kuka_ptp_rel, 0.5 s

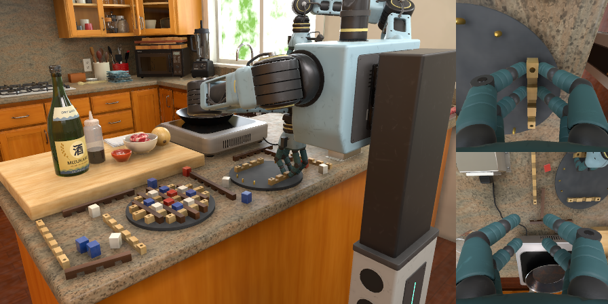R joints 147 56 -125 110 -58 95 137, 405 -250 322, 0 0 -100, 0 100 0, 28, tips 19 -22 132, 19 22 131, -19 22 131, -19 -22 131. L joints 77 3 -101 107 -106 83 -72, 283 -75 29, 0 0 -100, -100 -3 0, 10, tips 19 13 130, 19 -13 131, -19 -13 131, -19 13 131. Torso joints 791. Base. Camera -426 784 469, 73 -61 -32, -65 -76 -2

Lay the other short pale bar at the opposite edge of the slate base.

R: PTP_REL {A1 0.00, A2 -0.04, A3 0.02, A4 0.02, A5 0.02, A6 -0.01, A7 0.05}
R: GRIP(27.6)
L: PTP_REL {A1 3.20, A2 3.01, A3 3.94, A4 4.54, A5 3.89, A6 3.25, A7 1.76}
L: GRIP(28.7)
L: SET_thumb({thumb_x 0.0, thumb_y 8.6, thumb_z 0.3})
L: SET_index({index_x 0.0, index_y -9.0, index_z 0.4})
L: SET_middle({middle_x 0.0, middle_y -9.0, middle_z 0.5})
L: SET_ring({ring_x 0.0, ring_y 7.9, ring_z 0.5})
